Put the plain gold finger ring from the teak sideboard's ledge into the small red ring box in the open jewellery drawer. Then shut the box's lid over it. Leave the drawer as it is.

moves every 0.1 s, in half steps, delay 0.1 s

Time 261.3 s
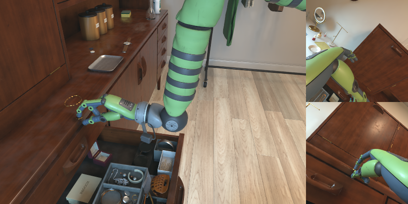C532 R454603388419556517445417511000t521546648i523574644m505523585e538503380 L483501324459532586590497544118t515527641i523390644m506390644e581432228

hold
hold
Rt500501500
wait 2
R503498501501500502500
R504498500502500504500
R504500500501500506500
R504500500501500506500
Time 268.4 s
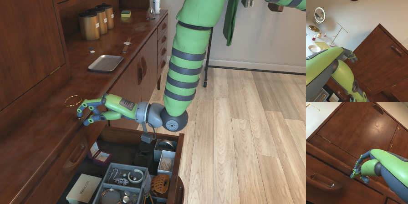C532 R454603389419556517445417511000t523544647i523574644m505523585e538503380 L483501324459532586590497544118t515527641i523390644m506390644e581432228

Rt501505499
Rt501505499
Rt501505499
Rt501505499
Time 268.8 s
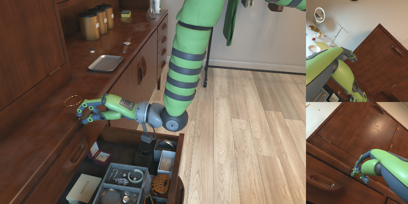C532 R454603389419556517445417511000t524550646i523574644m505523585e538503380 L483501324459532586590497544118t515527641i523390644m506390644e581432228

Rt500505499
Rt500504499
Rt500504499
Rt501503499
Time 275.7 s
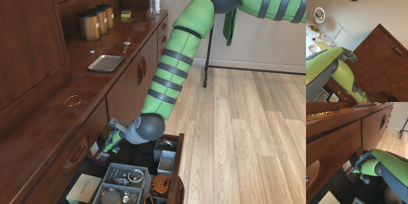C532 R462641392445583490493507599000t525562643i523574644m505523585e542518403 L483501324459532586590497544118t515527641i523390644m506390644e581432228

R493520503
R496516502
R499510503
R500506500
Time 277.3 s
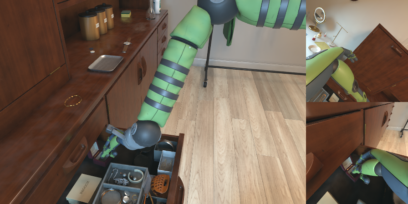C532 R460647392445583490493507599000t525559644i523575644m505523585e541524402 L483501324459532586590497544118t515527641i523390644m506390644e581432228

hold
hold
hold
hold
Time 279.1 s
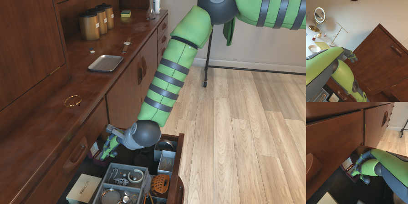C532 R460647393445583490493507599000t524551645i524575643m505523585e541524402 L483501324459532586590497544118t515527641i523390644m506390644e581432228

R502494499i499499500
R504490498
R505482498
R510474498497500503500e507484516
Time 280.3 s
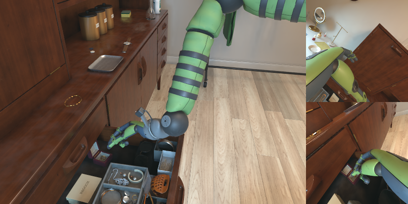C532 R468636395423559476484519597000t524551645i523574644m505523585e550520418 L483501324459532586590497544118t515527641i523390644m506390644e581432228

R521486517480494539500
R518486516481494537500
R515488515484494533500
R513490510487494525500
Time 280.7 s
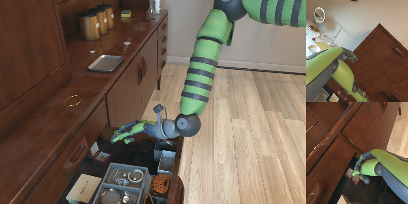C532 R470632397413537467476526594000t524551645i523574644m505523585e558528429 L483501324459532586590497544118t515527641i523390644m506390644e581432228

R510494507492496517500
hold
hold
hold
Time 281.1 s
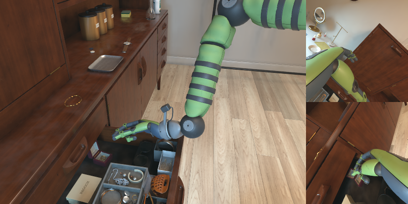C532 R472631398411527464471527592000t524551645i523574644m505523585e562533433 L483501324459532586590497544118t515527641i523390644m506390644e581432228

hold
Rt498482501i500514500
Ri500518501
Ri500517500
hold
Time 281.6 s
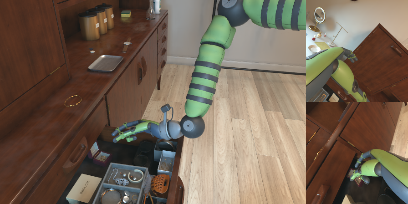C532 R472631398411527464471527592006t522535646i523590644m505523585e562533433 L483501324459532586590497544118t515527641i523390644m506390644e581432228

hold
hold
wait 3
R487498501
R474502501499502498500
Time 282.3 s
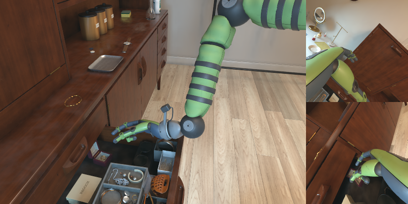C532 R472631398411527464471527592011t522533646i523595644m505523585e562533433 L483501324459532586590497544118t515527641i523390644m506390644e581432228

R457508502
R448516501
R445518505
R448516506
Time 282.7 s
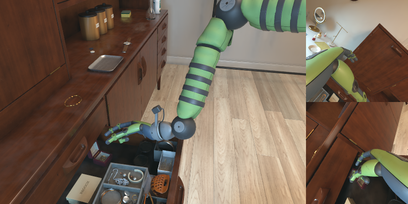C532 R464633399411528464472528592011t522533646i523595644m505523585e560535430 L483501324459532586590497544118t515527641i523390644m506390644e581432228

R454512505501498502500
R460510503499496503500
R466510498498492505500
R473508492498490505500
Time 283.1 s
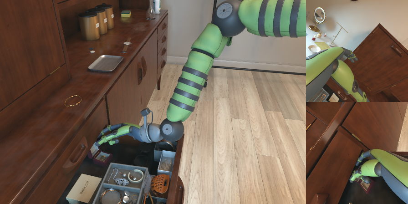C532 R455636399411527463470528591011t522533646i523595644m505523585e557539427 L483501324459532586590497544118t515527641i523390644m506390644e581432228

R484504488496486506500
R493498484496486506500
R505494482497488503500t500501500
R513492479
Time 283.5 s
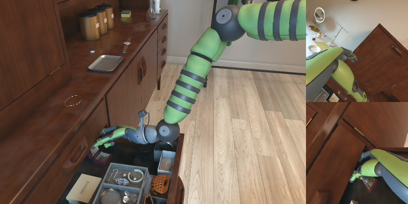C532 R452637397413523455462529588011t522533646i523595644m505523585e558542426 L483501324459532586590497544118t515527641i523390644m506390644e581432228

R520490480499498498500
R522490481500502496500t500501500
R528490483501502493500t500499500
R531492482505502491500
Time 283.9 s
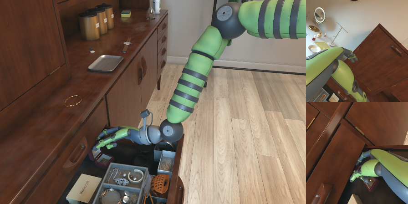C532 R456635394414524454462529587010t522534646i523595644m505523585e558541427 L483501324459532586590497544118t515527641i523390644m506390644e581432228

R536494482505500491500
R535496480505502491500
R535502480502502490500
R531504482502502490500
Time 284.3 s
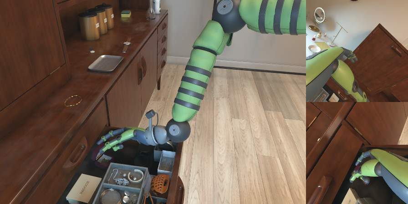C532 R462635390415530456464529589011t522533646i523595644m505523585e557536427 L483501324459532586590497544118t515527641i523390644m506390644e581432228

R526510484503500492500
R520514487501500493500
R515516489502500495500
R509514491502502495500
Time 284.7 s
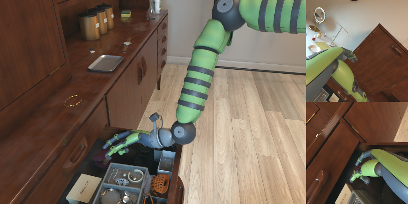C532 R466637388417535457466530589011t522533646i523595644m505523585e557535427 L483501324459532586590497544118t515527641i523390644m506390644e581432228

R504512494502500495500
R502508495
R502504499
hold
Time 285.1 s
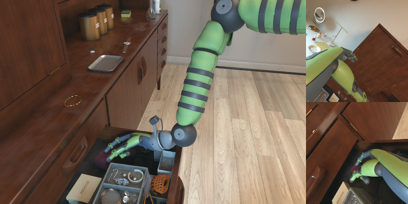C532 R467640387418537457467530589011t522533646i523595644m505523585e556535426 L483501324459532586590497544118t515527641i523390644m506390644e581432228

hold
R500494500
R503486501
R507472501
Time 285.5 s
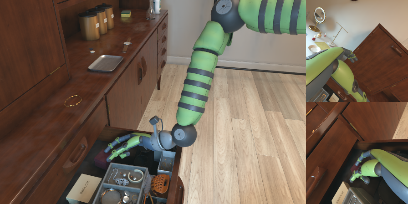C532 R467640387418537457467530589011t522533646i523595644m505523585e556536426 L483501324459532586590497544118t515527641i523390644m506390644e581432228

R516456502
R531442501503502497500
R547432503505504491500
R564424502511506484500
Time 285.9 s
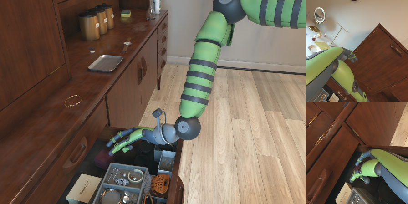C532 R470632387418539458468530590011t522533646i523595644m505523585e557529428 L483501324459532586590497544118t515527641i523390644m506390644e581432228

R575420502514506478500
R581418501516506477500
R581422499515506476500
R570434500514506478500
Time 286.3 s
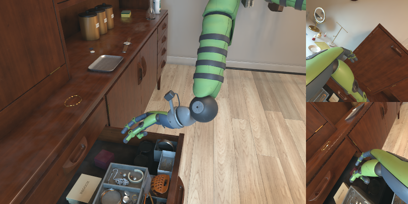C532 R484619388422552465475526593011t522533646i523595644m505523585e559510428 L483501324459532586590497544118t515527641i523390644m506390644e581432228

R554448498512504484500
R532470499507502490500
hold
hold
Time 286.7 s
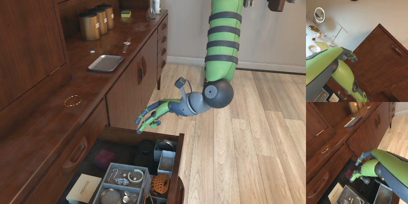C532 R493611389426561470480522595011t522533646i523595644m505523585e561496426 L483501324459532586590497544118t515527641i523390644m506390644e581432228

hold
hold
R502498499
hold
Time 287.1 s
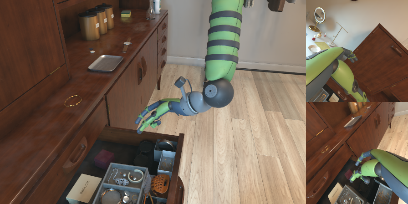C532 R493611389426561470480522595011t522533646i523595644m505523585e561495426 L483501324459532586590497544118t515527641i523390644m506390644e581432228

hold
hold
hold
hold
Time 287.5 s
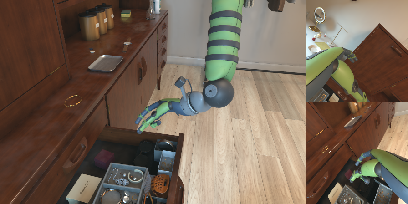C532 R493611389426561470480522595011t522533646i523595644m505523585e561495426 L483501324459532586590497544118t515527641i523390644m506390644e581432228

done
